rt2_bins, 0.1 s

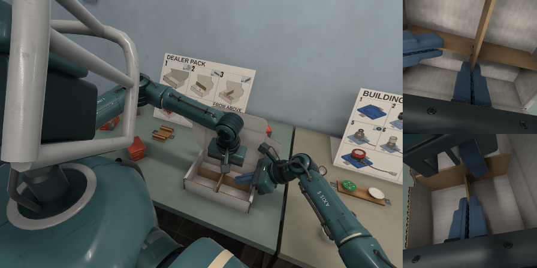R 450 -91 827, -19 73 -65, 97 25 0, 2. L 457 -34 838, 18 5 -98, -25 97 0, 2. Base. Camera 4 -250 1387, 63 45 -63, 60 -80 4

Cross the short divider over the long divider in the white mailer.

0 128 128 128 128 128 128 254 128 128 126 128 128 128 255 128 128 128
